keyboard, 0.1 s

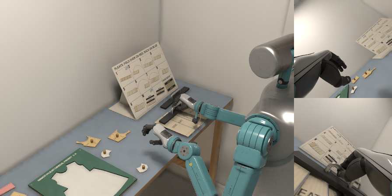R 146 1008 1588, -60 64 47, -45 -76 46, 0, tips 15 36 124, 21 45 124, 4 41 122. L 11 916 1194, -55 67 50, 49 74 -45, 27, tips 15 -26 124, 21 -68 125, 4 -67 125. Base. Camera 1056, 0 52 86, 100 0 0

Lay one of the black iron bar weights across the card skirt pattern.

R> f1 thumb -3 -13 5 index 1 10 5 middle -1 3 2
